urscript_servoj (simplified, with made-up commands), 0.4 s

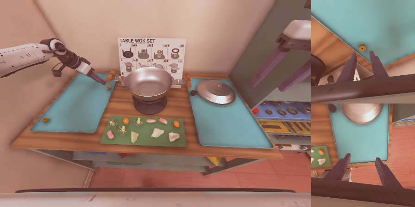R joints 117 67 -93 98 -76 110 -131, 419 -380 268, 0 0 -100, -27 -96 0, 74. L joints 94 45 -105 60 -72 58 -22, 666 340 88, 35 -23 -91, 54 84 0, 38. Torso joints 379. Base. Head 0 50. Camera 147 0 494, 64 0 -77, 0 -100 0
right: servoj([2.0478, 1.1671, -1.6198, 1.7108, -1.3219, 1.9259, -2.2858])
right: rq_move(108)
left: servoj([1.6403, 0.7908, -1.8244, 1.0439, -1.2616, 1.0132, -0.3884])
left: rq_move(179)
set_torso([0.379])
set_base([0.000, 0.000, 0.0000])
set_head([-0.0005, 0.8735])

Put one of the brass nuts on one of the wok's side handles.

left: servoj([1.6226, 0.7824, -1.8230, 1.0344, -1.2616, 0.9967, -0.3922])
left: rq_move(173)
set_base([0.000, 0.000, 0.0002])
